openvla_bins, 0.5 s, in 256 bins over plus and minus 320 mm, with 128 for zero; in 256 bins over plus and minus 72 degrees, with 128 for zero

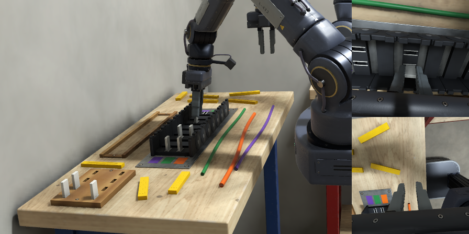R 288 -212 1721, 9 96 25, 95 0 -32, 20. L 60 -16 1551, -5 97 23, -30 21 -93, 19. Base. Camera 421, -8 -96 -25

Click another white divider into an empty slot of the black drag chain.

128 128 128 128 128 128 47 127 135 129 129 131 116 0 128 128 128
